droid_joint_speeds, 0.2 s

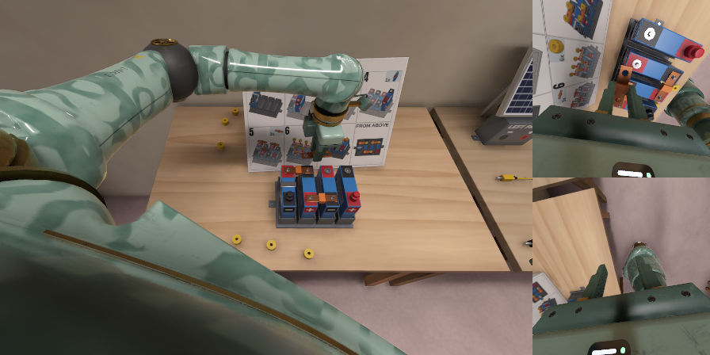R joints 98 70 -108 116 -122 91 -105, 394 -343 228, 1 0 -100, -83 -56 0, 52. L joints 74 26 -84 89 106 -106 43, 478 115 177, -1 0 -100, -80 -60 0, 22. Torso joints 423. Base. Camera 99 35 645, 45 27 -85, 52 -86 0

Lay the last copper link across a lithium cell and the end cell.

[0.00, 0.00, 0.00, 0.01, 0.00, 0.01, 0.01, 0.53, -0.01, -0.67, -0.01, -0.66, -0.11, 0.03, -0.33, 1.00, 0.000, 0.000, 0.000, 0.00]
